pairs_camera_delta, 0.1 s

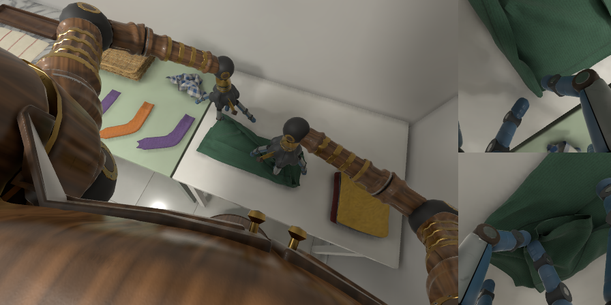R 211 45 929, 1 41 91, 37 -85 38, 0, tips 0 -21 177, 115 0 177, 0 -2 176, -116 0 177. L -21 -193 1040, 0 41 91, -37 85 -38, 33, tips 0 27 179, 145 0 158, 0 -26 178, -144 0 158. Base. Camera 915, 0 -41 -91

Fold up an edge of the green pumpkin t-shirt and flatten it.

R: position x=+0 y=+0 z=+0 thumb thumb_x=+0 thumb_y=+19 thumb_z=-11 index index_x=+0 index_y=+0 index_z=+0 middle middle_x=+0 middle_y=-28 middle_z=-22 ring ring_x=+0 ring_y=+0 ring_z=+0 | L: position x=+1 y=+5 z=+12 rotation rx=+0.4 ry=+0.2 rz=+0.4 grip=+3 thumb thumb_x=+0 thumb_y=+1 thumb_z=+0 index index_x=+1 index_y=+0 index_z=-1 middle middle_x=+0 middle_y=-2 middle_z=+1 ring ring_x=-1 ring_y=+0 ring_z=-1 | base forward=+0 left=+0 turn_left=+0.0
